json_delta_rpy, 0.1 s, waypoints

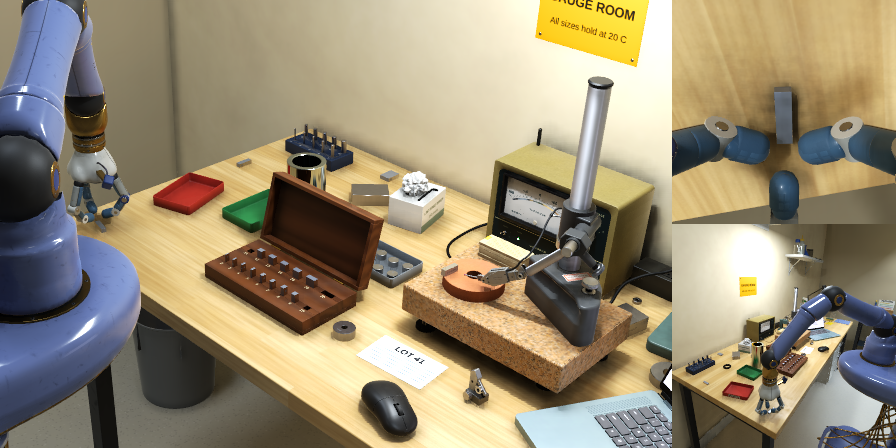R 421 415 17, 0 0 -100, -72 69 0, 20, tips 0 -18 132, 16 9 132, -16 9 132. Base. Camera -467 -1067 942, 64 60 -48, 70 -71 3

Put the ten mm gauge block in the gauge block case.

{"arm": {"position": {"x": -0.2, "y": 1.3, "z": -15.5}, "thumb": {"thumb_x": 0.0, "thumb_y": 0.0, "thumb_z": 0.1}, "index": {"index_x": 0.2, "index_y": -0.1, "index_z": 0.3}, "middle": {"middle_x": -0.2, "middle_y": 0.1, "middle_z": 0.3}}, "base": {"forward": -0.3, "left": -0.2, "turn_left": 0.0}}
